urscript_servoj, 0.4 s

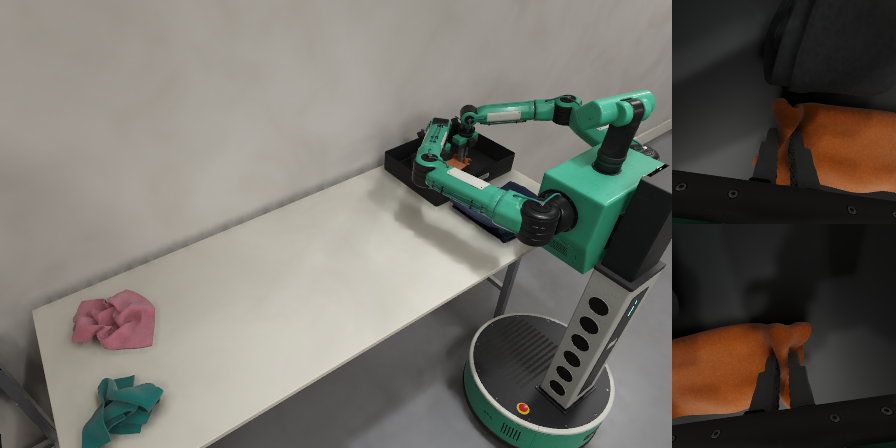R joints 91 24 -99 72 -86 82 -132, 708 -135 883, -1 0 -100, -1 -100 0, 10. L joints 89 11 -95 65 90 -85 53, 709 28 883, 0 0 -100, 0 -100 0, 12. Torso joints 579. Base. Camera -482 1283 2039, 64 -40 -65, -55 -83 -3
servoj([1.5945, 0.4159, -1.7331, 1.2588, -1.4993, 1.4336, -2.2973]) # right
rq_move(232) # right
servoj([1.5461, 0.2003, -1.6512, 1.1273, 1.5770, -1.4817, 0.9314]) # left
rq_move(228) # left
set_torso([0.579])
set_base([0.000, 0.000, 0.0000])

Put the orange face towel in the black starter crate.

servoj([1.5829, 0.4140, -1.7368, 1.2531, -1.5062, 1.4239, -2.2997]) # right
rq_move(243) # right
servoj([1.5361, 0.1983, -1.6549, 1.1237, 1.5682, -1.4754, 0.9309]) # left
rq_move(238) # left
set_base([0.000, 0.000, 0.0001])
